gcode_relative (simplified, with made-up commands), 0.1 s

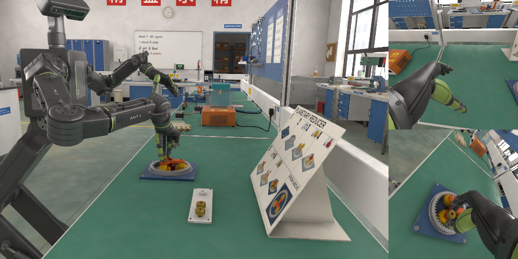R 421 -203 71, 0 0 -100, 33 95 0, 29, tips 15 25 124, 24 69 125, 6 69 125, -10 40 66, -22 39 60. L 437 272 254, 12 -53 -84, -98 -22 -1, 96, tips 15 12 123, 21 -106 124, 4 -106 125, -13 -107 122, -28 -104 102. Base. Camera 399 -1332 399, 11 97 -20, 99 -11 2

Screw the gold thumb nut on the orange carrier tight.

T1 G91 G1 X0.0 Y0.0 Z0.0 A-0.2 B0.0 C12.0 S24.4
T1 M100 (thumb) -0.4 3.9 0.0
T1 M100 (index) 0.0 -4.2 0.0
T1 M100 (middle) -0.7 -5.4 -0.1
T2 G91 G1 X0.3 Y-0.2 Z-0.1
